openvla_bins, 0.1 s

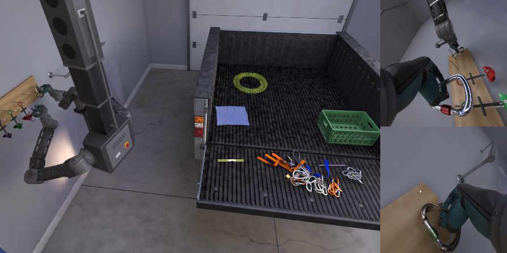R -1255 -309 1985, -99 14 6, -7 -77 64, 0, tips 18 34 106, 19 53 108, 7 45 63, -10 43 56. L -1124 -115 1705, -99 -10 11, -14 83 -55, 0, tips 18 -35 106, 19 -55 107, 6 -44 63, -10 -43 55. Base. Camera 1517, -1 -77 -64

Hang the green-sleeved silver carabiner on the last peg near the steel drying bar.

128 128 128 128 128 128 4 129 126 128 128 130 128 128 128 128 128 128 128 128 128 128 128 128 128 1 128 128 128 128 128 128 128 128 128 128 128 128 128 128 128
